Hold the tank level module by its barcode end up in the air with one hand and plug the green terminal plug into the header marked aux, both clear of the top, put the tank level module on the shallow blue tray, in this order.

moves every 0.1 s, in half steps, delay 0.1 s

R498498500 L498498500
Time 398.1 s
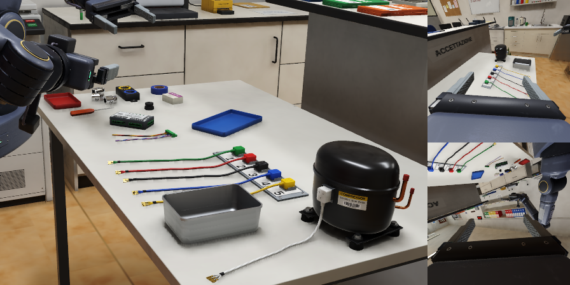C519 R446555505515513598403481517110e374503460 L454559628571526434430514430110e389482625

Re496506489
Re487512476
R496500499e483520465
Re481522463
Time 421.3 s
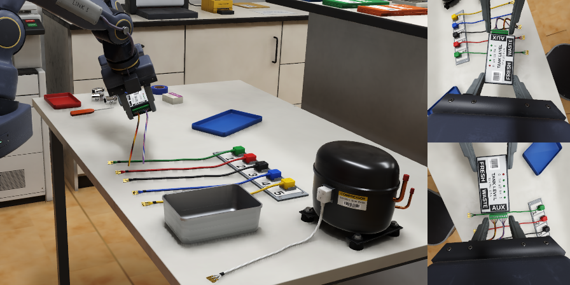C519 R463603588523591533593469520044e403513516 L456604616536582456407531482061e398486633

R499500492486504498500
hold
R498500498
hold
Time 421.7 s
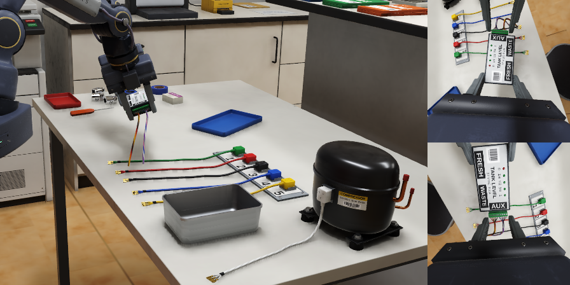C519 R463603586526594522593470520044e401511522 L456604616536582456407531482061e398486633

R498498500500500500488
hold
hold
hold
hold
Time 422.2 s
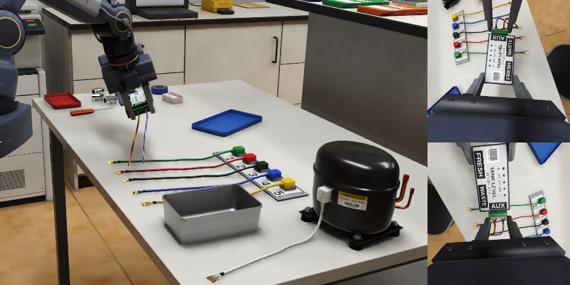C519 R463604586526594522593470520035e401511522 L456604616536582456407531482061e398486633

hold
R495498505498502498496
R491496517498506498500
R488496526498510498500
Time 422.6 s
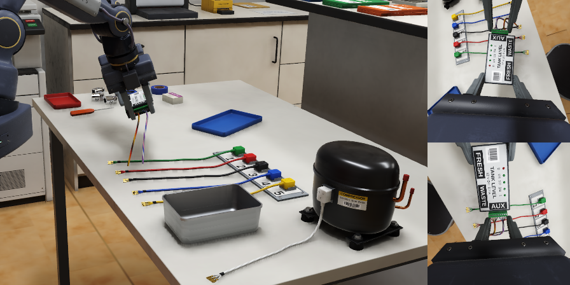C519 R463604587526594521593469519035e401511523 L456604616536583457407531482061e398486633

R487494532500512500500
R487494532504508501505
R488494526506506501500
R488494523508504501500
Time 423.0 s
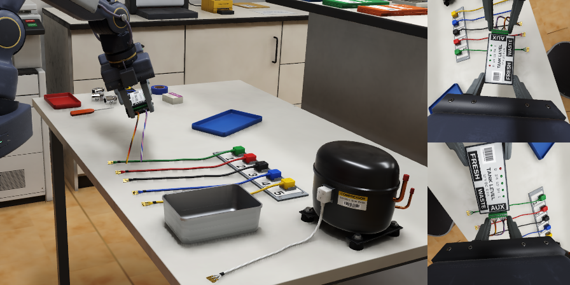C519 R463604589529594516594469513035e399511529 L455603618536583458407531482061e397486632

R488494523
R488494523506494501500
R490494523504486501500
R492494523502480500500
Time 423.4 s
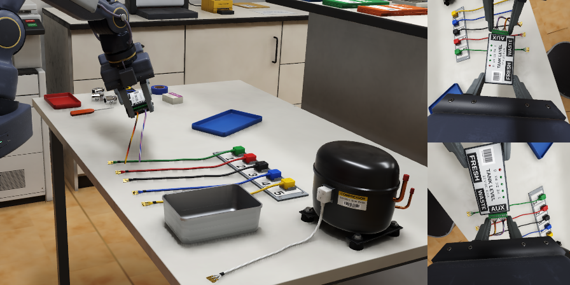C519 R462604589529595516594469513035e398511529 L455603618536583458407531482061e397486632

R494494523500478500500
R492494523500480500500
hold
R487494520508498501500
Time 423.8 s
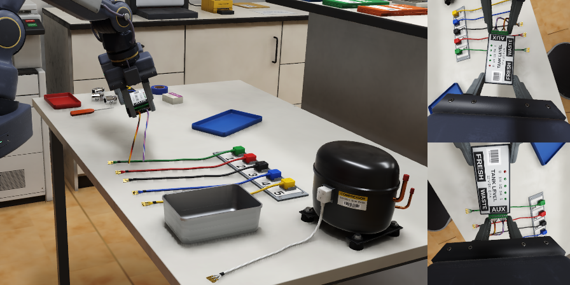C519 R463603590527595516592470524035e400512529 L455603618537583458407531480061e397486632

R485496520512512502500
R485494520512518502500
hold
R491494521506498499500
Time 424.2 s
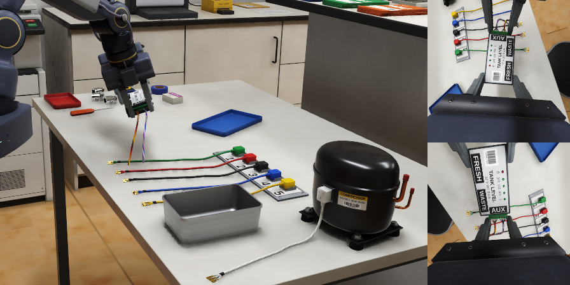C519 R462604590528595516594470516035e399512529 L455603618536583458407532483061e397486632

R493492519504488501500
R493492519502484500500
R491494521504486501500
R489496521506494499500
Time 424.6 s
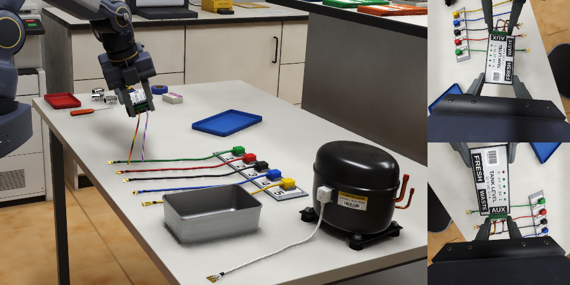C519 R463603590527595516593470520035e399512529 L455603618537583458407531480061e397486632

R487496518508504499500
R488494510508506501500
R494496497506500501500
R498496488506496501500
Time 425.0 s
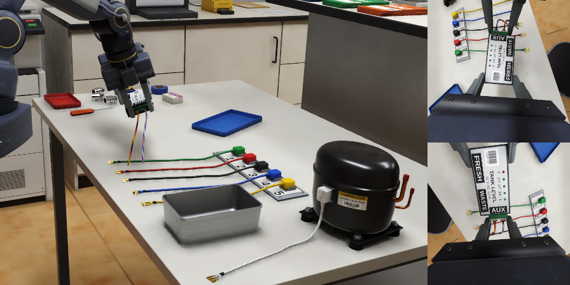C519 R462604590528595516594470518035e399511529 L455603618536583457407531482061e397486632

R500498484506496501500
R500498486506498501500
R500498490504498501500
R499498494504498499500
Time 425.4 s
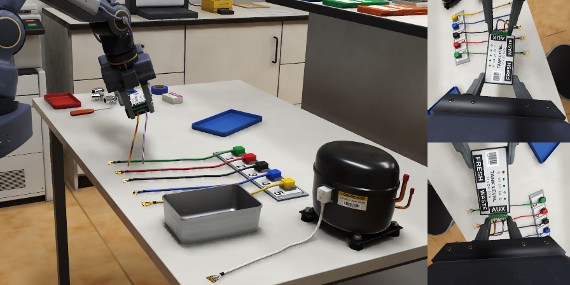C519 R463603587527594521594470518035e400511525 L456604615536582456407531482061e398486633

R498498500
R498500502
R498498502500500500500
hold
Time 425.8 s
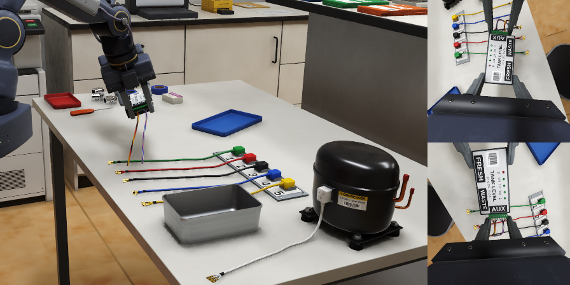C519 R463604588527594522593469518035e400511524 L456604616536582456407531482061e398487633

R498498500
hold
R497498506500498500500
R494496513502496500500
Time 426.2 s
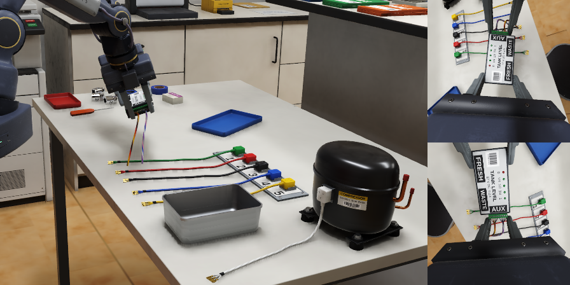C519 R463604588526594522593469518035e400511524 L456604616536582456407531482061e398486633

R492496523500494500500
R489494531500492500500
R487494532500490500500
hold
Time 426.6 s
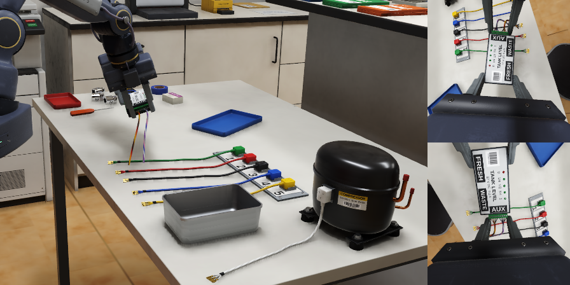C519 R463604590526594521593470520035e401512525 L455603618537583457407531480061e397486632

R487494522504498501500
R485494522508508501500
R485494522510510502500
R487494522512506502500
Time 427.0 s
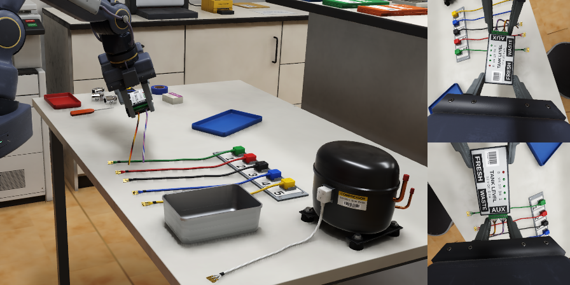C519 R462604590527594519594470517035e400512527 L455603618536583458407531482061e397486632

R491494521508498501500
R493492521506490501500
R494492513504488501500
R494494499504494501500
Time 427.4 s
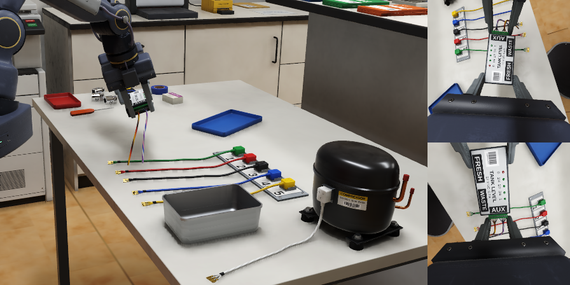C519 R463604590527594520593470519035e400512527 L455603618536583458407531481061e397486632

R494496487506500501500
R496498483506500501500
R498498486506498501500
R500498490504496501500
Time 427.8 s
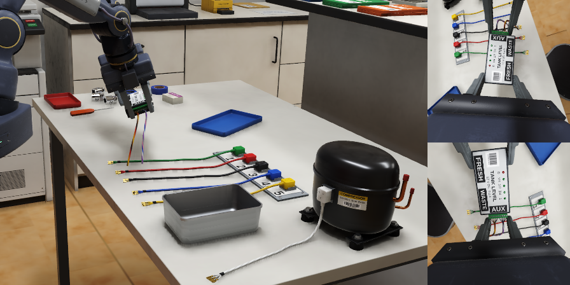C519 R463603588526594523594470518035e400511524 L456603616536582456407531482061e398486632

R499498496504498501500
R498500502
R497500504
hold
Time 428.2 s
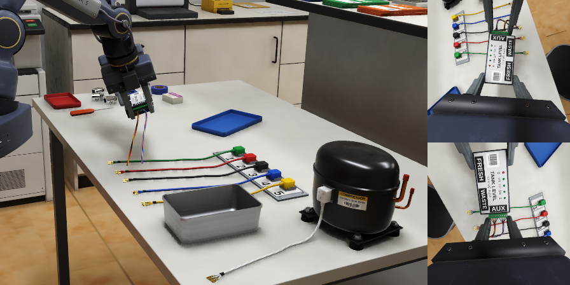C519 R463604588525593526594470518035e401512521 L456604616536582456407531482061e398487633

hold
R496498499
hold
R496498499502498500510
R498498500502498500509
hold
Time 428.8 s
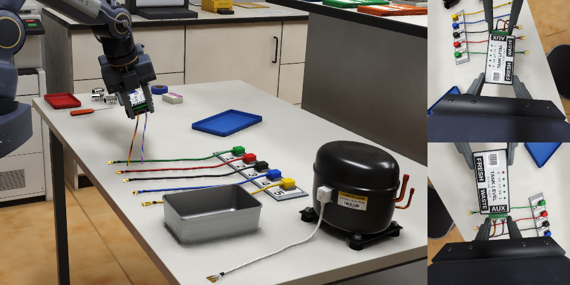C519 R463604588525593526594470518035e401512521 L456604616536582456407531482061e398486633

hold
L496498499500502500500
R496498499
R497498495496502499500 L498496500
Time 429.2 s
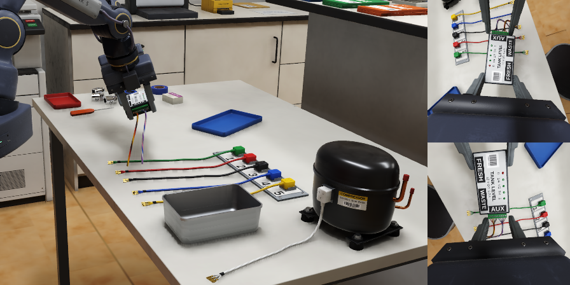C519 R463604588525593526593470519044e401512521 L455604616536582456407531482061e398486633

R497498491492504497500
R500498490492504497500
hold
L498498498
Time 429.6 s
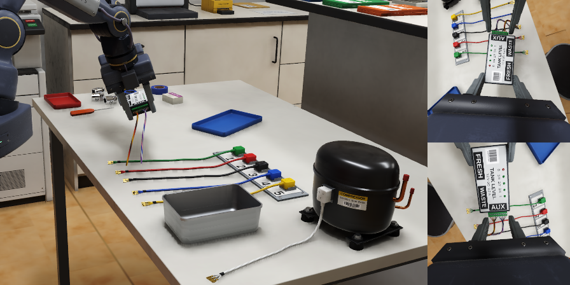C519 R463604587527594522593469518044e400511523 L456603616536582456407531482061e398486632

hold
R496498499500500500488
hold
hold
hold
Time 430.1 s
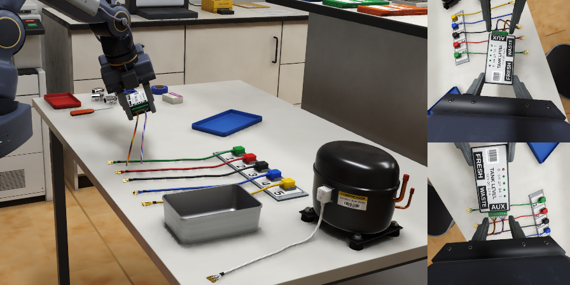C519 R463604587527594522594469518044e400511523 L456603616536583456407531482061e398486632

hold
hold
R497498506498500500500
R495496517494498499500
R492494527494496497500
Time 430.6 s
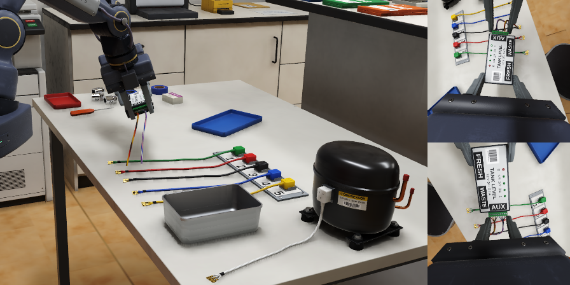C519 R463604587527594521594470518033e400511524 L456603616536583456407531482061e398486632

R489494535496494497500
R489492535498492500500
R490492529500490500500
R490492527504490501497
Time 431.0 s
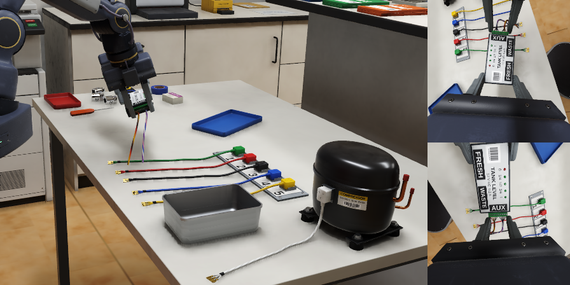C519 R463603589527595516593470522034e400512528 L455603618536583458407531481061e397486632

R488494525
R488494525508500501500 L499500480
R487494522510510500500
R487494522512516500500
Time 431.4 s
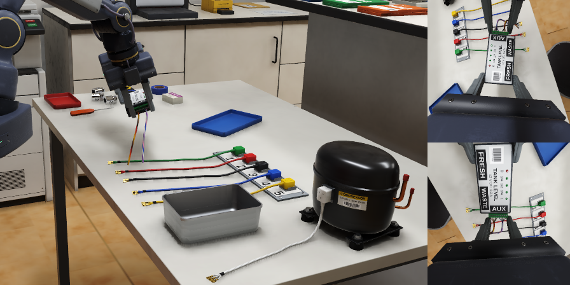C519 R463604590527595515592470525035e400512529 L455603618536583458407531482061e397486632

R487494522512516502504
R487494522510510502500
hold
R490492523508498501500
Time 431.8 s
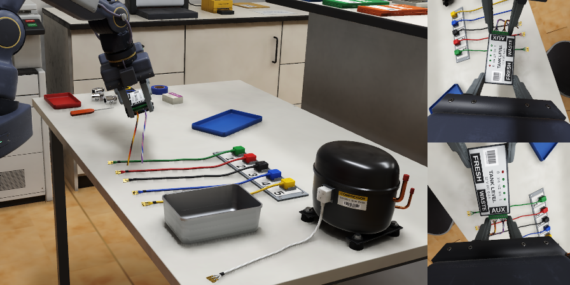C519 R462604590528595515594470515035e398511530 L455603618535584458406531483061e397486632

R494492523504486501500 L499500480494498499500
R494492523502480500500
R491492521504484501505
R487494520506494501500
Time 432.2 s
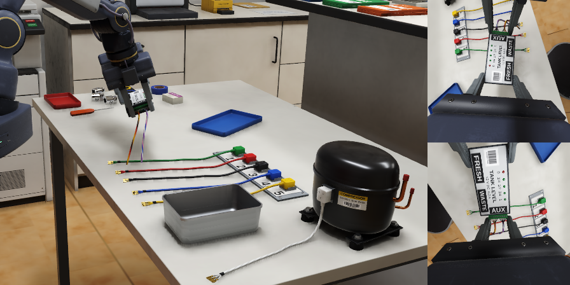C519 R463603590528595515593470519035e399512530 L455603618537583458407531480061e397486632

R485494520510506500500
R485494522512510500500
R489494521510508502500
R491492521508500501500
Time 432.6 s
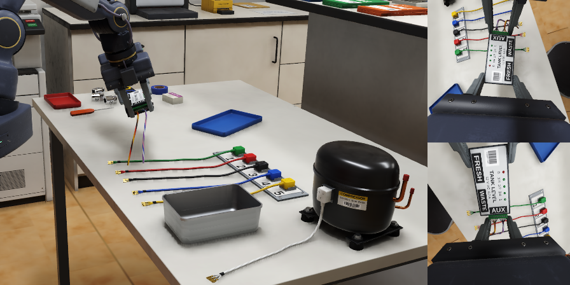C519 R462604590528595515594469516035e399511530 L455603618536583458407532483061e397486632

R492492523504490501500
R494492513504488501500
R494496497504494501500
R496496485506498501500
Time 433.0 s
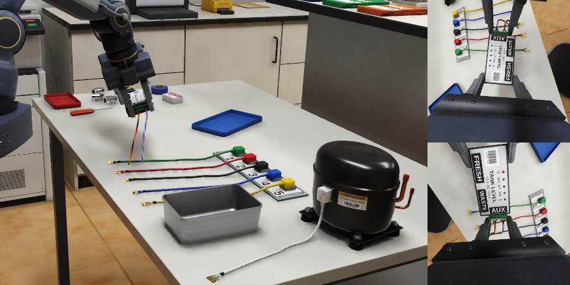C519 R463603590528595515594470518035e399512529 L455603618537583458407531481061e397486632

R499498482506498501500
R500498486506498499500
R500498490506498499500
R499498496
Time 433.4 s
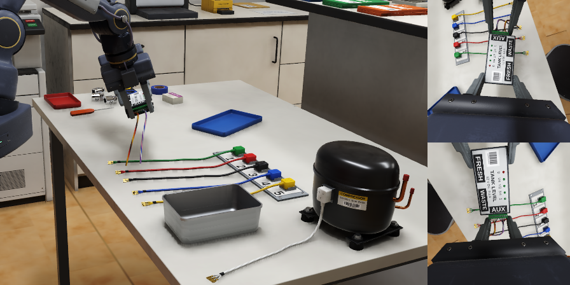C519 R463603587527594519594469518035e400511525 L456604615536582456407531482061e398486633

R498498502502498500500
R497500504
hold
hold
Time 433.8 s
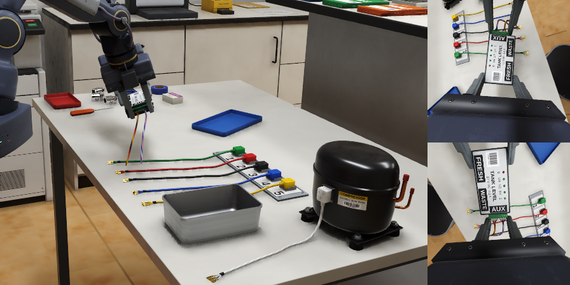C519 R463603588527594521593469518035e400511524 L456604616536582456407531482061e398486633

hold
hold
R498498500500500500519
hold
hold
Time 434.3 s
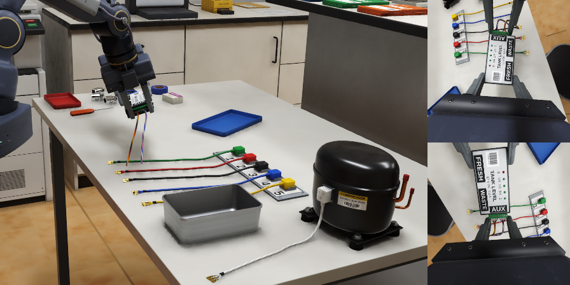C519 R463604588526594521594470518035e400511524 L456604616536582456407531482061e398486632

hold
hold
hold
R494492497
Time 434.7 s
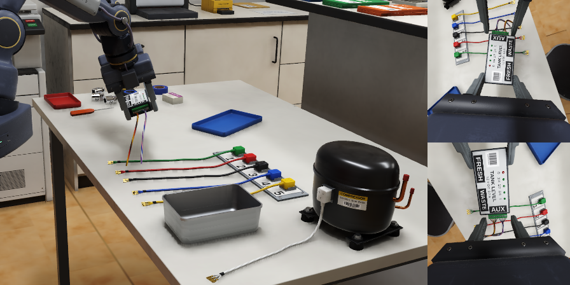C519 R463603588526594521594470518054e400511524 L456604616536582456407531482061e398486632

R491478493
R486458486 L502496502498496500500
R477442476 L507498507498488500500
R470438459 L516498513496480501500
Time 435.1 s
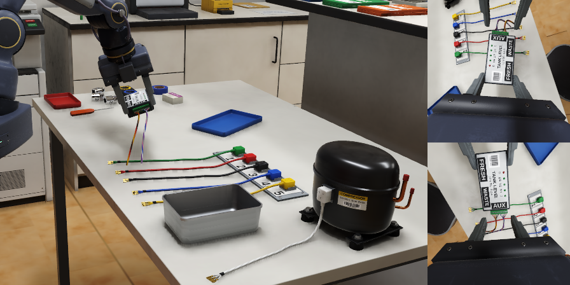C519 R461598586527594521593469518054e398508522 L456603616537582456407531480061e398486633

R465450438 L526498518496470501500
R461466421 L533498521494464501500
R462478415 L531498521494462501500
R465482422 L531498523494462501500
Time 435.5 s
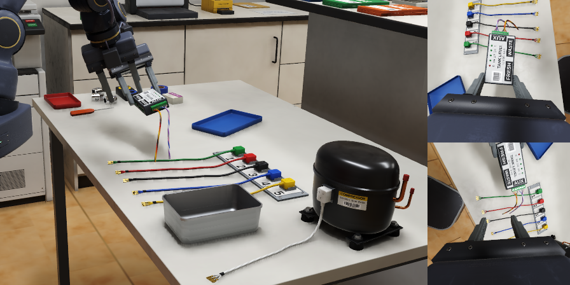C519 R454589573527594522593469518054e391499512 L462604620544581462413529459061e399487633

R473486439 L531498525494462501500
R481492463 L531500525494462501500
L532500527494462501500
L533498525494462501500
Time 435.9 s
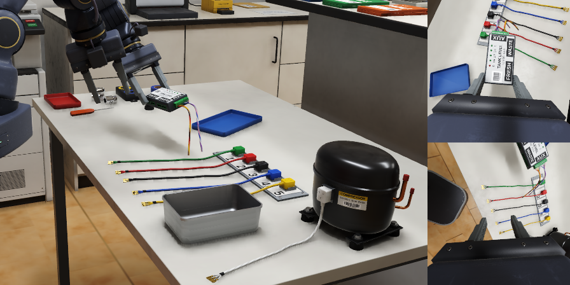C519 R450587562527594522593469518054e385494502 L469604625552581472427525436061e400488634

R498498500 L533498525494462499500e504508513
L531498523494462499500e506510515
L528498527494462501500
L531496525494462501500
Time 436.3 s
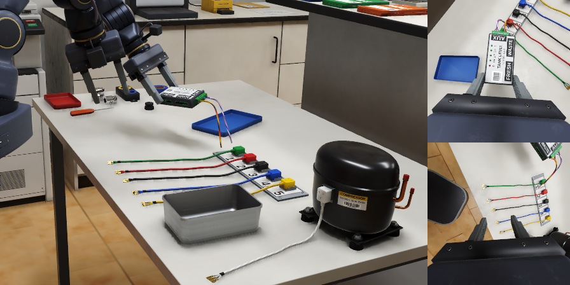C519 R450587562526594521593470518054e385494501 L476604630558580484447521418061e402490637

L531498525494462501500
L529500523494462501500
L527500524494462501500e532500477
L527498522494462499500e538498465
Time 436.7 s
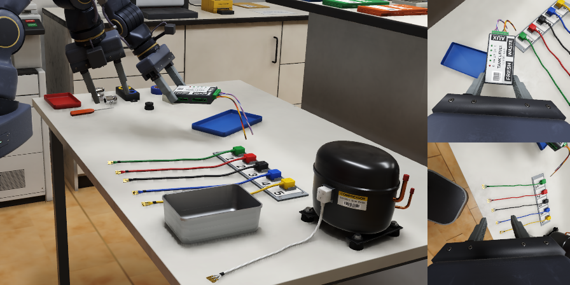C519 R450587562526594521594470518054e385494501 L482605636559581496471516406061e405491637

L528498527494462499500e541498458
L528498527494462501500
L528500527494462501500
L527500524494462501500
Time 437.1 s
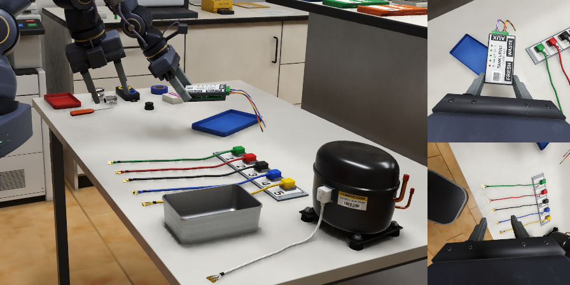C519 R450587562526594521594470518054e385494501 L489606641558581508497512401061e413491629

L527502524496462501500
L527504524496462501500
L527506524494462499500
L526508526494462499500
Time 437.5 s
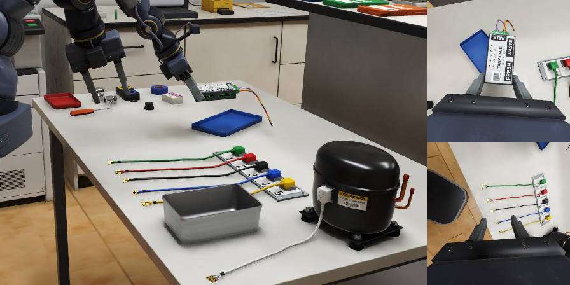C519 R450587562526594521594470518054e385494501 L495607646553583520524508403061e422493620

L527508524494462501500
L525510522496464501500e541526472
L525514522496462501500e539530482
L525518524496462501500
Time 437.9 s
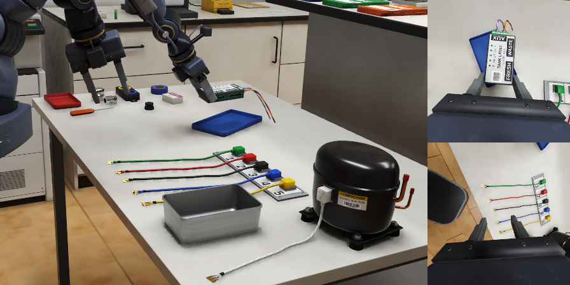C519 R450587562527594521594470518054e385493501 L500610651545584530549504413061e430497613

L525522524494462499500
L525526522494462499500e539540498
L525530522494462501500e540546506
L523530520494466501500e535544509
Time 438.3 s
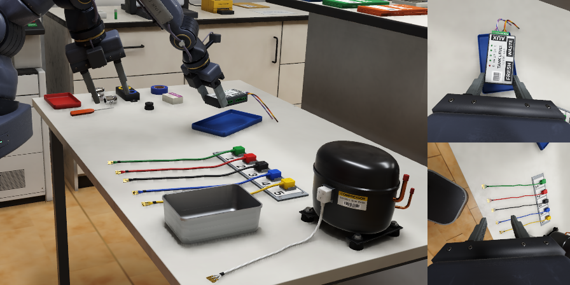C519 R450587562527594521593469518054e385494501 L506615656535586537571501430061e438504611

L516524515496474499500e527536508
L509516509498484500500
hold
hold
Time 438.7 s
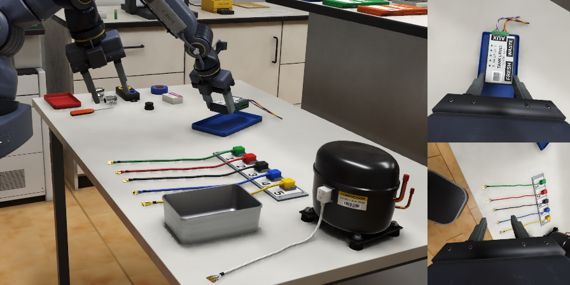C519 R450587562526594521594470518054e385494501 L510620659528587540582500442061e444512613

hold
L498496500
L498498500
L495510495
L491526491e512516500
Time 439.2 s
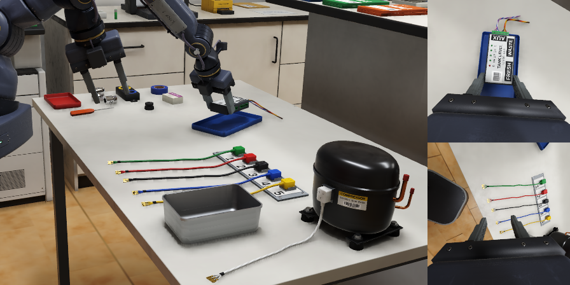C519 R450587562526594521594470518054e385494501 L510620659528587540581500442061e444512613

L490534488e514520502
L491534491e514520502
L491528493e512520500
L493522493e510516500
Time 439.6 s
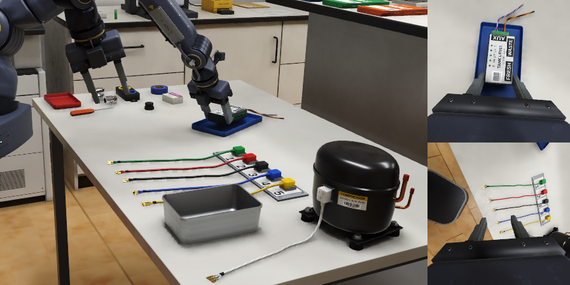C519 R450587562526594521594470518054e385494501 L508628657528588540581500442061e446515613

L495514493e506510501
L495508495e506508503
L496504497e504506503
L496500497e502504502
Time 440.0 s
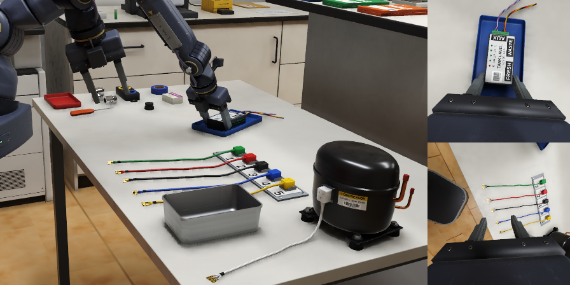C519 R450587562526594521594470518054e385494501 L508631656528587540581500442061e447517613

Le501504504
hold
L496500497500500500515
hold
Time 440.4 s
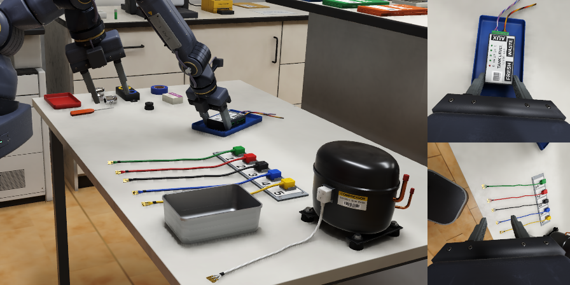C519 R450587562526594521594470518054e385494501 L508631656529587540581500442061e448517613

hold
hold
hold
hold
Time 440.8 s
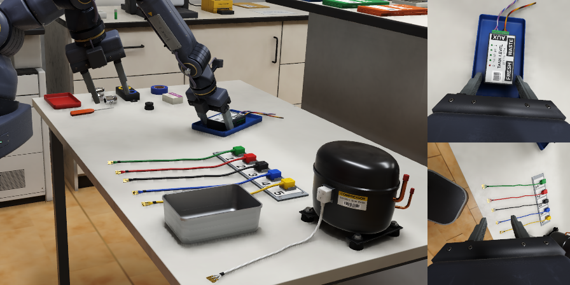C519 R450587562526594521594470518054e385494501 L508631656529587540581500442076e448518612

L498494500
L496484497
L493468493
L488448488
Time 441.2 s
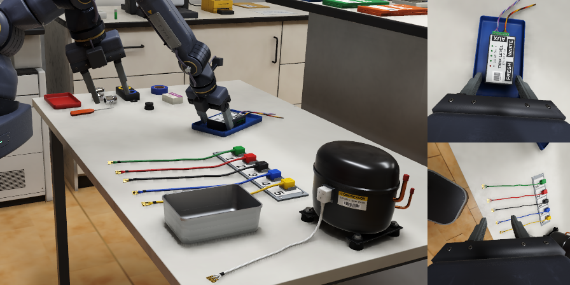C519 R450587562526594521594470518054e385494501 L507630656528587540582500442076e447517612

L482432483
L469424479
L457424477
L449428478
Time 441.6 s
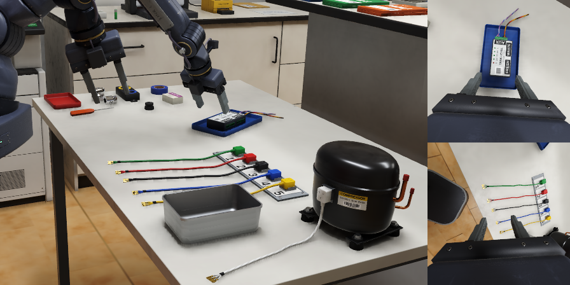C519 R450587562526594521594470518054e385494501 L503616652529587540581500442076e440506612

L447430478
L454444481500498502500
L466460487
L481478493
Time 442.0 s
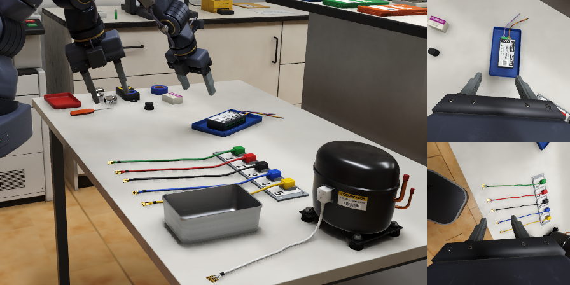C519 R449587562526594521594470518054e385494501 L493604648528587540582500442076e427494611

L490490497500500500500
hold
L498498500
hold
